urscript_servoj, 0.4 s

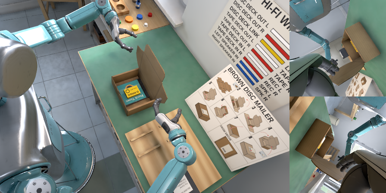R joints 60 43 -39 87 121 -59 -141, 612 -142 964, 74 60 -31, -63 78 0, 80, tips 15 0 124, 21 95 126, 4 94 125. L joints 57 39 -19 70 116 -84 -148, 621 237 963, 71 -63 -30, 66 75 -1, 79, tips 15 -1 124, 21 -97 127, 4 -94 125. Torso joints 221. Base. Camera 287 -311 1660, 32 33 -89, 87 -46 14
servoj([1.0462, 0.7544, -0.6815, 1.5191, 2.1106, -1.0247, -2.4536]) # right
rq_move(43) # right
set_thumb([0.015, 0.000, 0.124]) # right
set_index([0.021, 0.095, 0.126]) # right
set_middle([0.004, 0.094, 0.125]) # right
servoj([0.9974, 0.6777, -0.3258, 1.2276, 2.0254, -1.4625, -2.5824]) # left
rq_move(45) # left
set_thumb([0.015, -0.001, 0.124]) # left
set_index([0.021, -0.097, 0.127]) # left
set_middle([0.004, -0.094, 0.125]) # left
set_torso([0.221])
set_base([0.000, 0.000, 0.0000])

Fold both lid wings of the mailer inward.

servoj([1.0505, 0.7406, -0.6917, 1.5285, 2.0889, -1.0004, -2.4327]) # right
rq_move(42) # right
set_thumb([0.015, -0.001, 0.124]) # right
set_index([0.021, 0.094, 0.126]) # right
servoj([0.9974, 0.6668, -0.3337, 1.2451, 2.0096, -1.4419, -2.5651]) # left
rq_move(38) # left
set_thumb([0.016, 0.001, 0.124]) # left
set_index([0.021, -0.100, 0.125]) # left
set_middle([0.004, -0.095, 0.125]) # left
